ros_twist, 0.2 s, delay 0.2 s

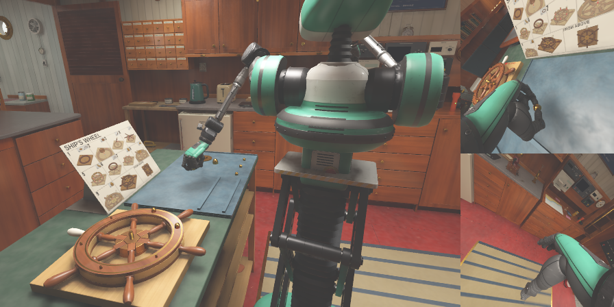R 596 14 471, 0 0 -100, 100 0 0, 96, tips 15 -12 123, 21 106 124, 4 106 125, -13 107 122, -28 104 102. L 53 552 84, 0 0 -100, 86 -51 0, 4, tips 18 -33 106, 18 -59 108, 7 -45 63, -10 -42 56, -22 -42 51. Base. Camera -876 -70 558, 85 40 -34, 42 -91 -2

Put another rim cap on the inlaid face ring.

right_twist: {linear: {x: 0.000, y: 0.000, z: 0.000}, angular: {x: 0.00, y: 0.00, z: 0.00}}
right_gripper: {position: 0.096}
right_thumb: {thumb_x: 0.000, thumb_y: 0.000, thumb_z: 0.000}
right_index: {index_x: 0.000, index_y: 0.000, index_z: 0.000}
right_middle: {middle_x: 0.000, middle_y: 0.000, middle_z: 0.000}
right_ring: {ring_x: 0.000, ring_y: 0.000, ring_z: 0.000}
right_little: {little_x: 0.000, little_y: 0.000, little_z: 0.000}
left_twist: {linear: {x: -0.274, y: 0.035, z: 0.009}, angular: {x: 0.02, y: -0.01, z: 0.63}}
left_gripper: {position: 0.000}
left_thumb: {thumb_x: 0.000, thumb_y: 0.000, thumb_z: 0.000}
left_index: {index_x: 0.000, index_y: 0.000, index_z: 0.000}
left_middle: {middle_x: 0.000, middle_y: 0.000, middle_z: 0.000}
left_ring: {ring_x: 0.000, ring_y: 0.000, ring_z: 0.000}
left_little: {little_x: 0.000, little_y: 0.000, little_z: 0.000}
cmd_vel: {linear: {x: 0.000, y: 0.000}, angular: {z: 0.00}}
